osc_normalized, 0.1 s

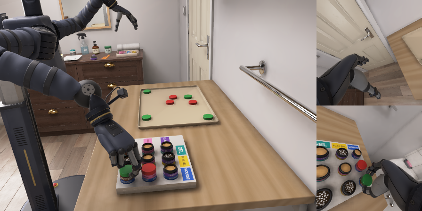R 263 -692 58, 0 0 -100, 49 -87 0, 39, tips 15 19 124, 24 73 125, 6 73 125, -10 42 56, -22 42 51. L 495 269 320, 0 0 -100, -100 0 0, 96, tips 15 12 123, 21 -106 124, 4 -106 125, -13 -107 122, -28 -104 102. Base. Camera 183 -1261 467, 28 88 -38, 95 -32 -6

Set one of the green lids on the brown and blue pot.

[0.000, 0.000, 0.000, 0.000, 0.000, 0.000, -0.04, 0.000, 0.000, 0.000, 0.000, 0.000, 0.000, 0.000, 0.000, 0.000, 0.000, -0.013, 0.006, 0.006, -0.013, 0.013, 0.000, 0.000, 0.000, 0.000, 0.000, 0.000, -1.00, 0.000, 0.000, 0.000, 0.000, 0.000, 0.000, 0.000, 0.000, 0.000, 0.000, 0.000, 0.000, 0.000, 0.000, 0.000, 0.000, 0.000, 0.000]
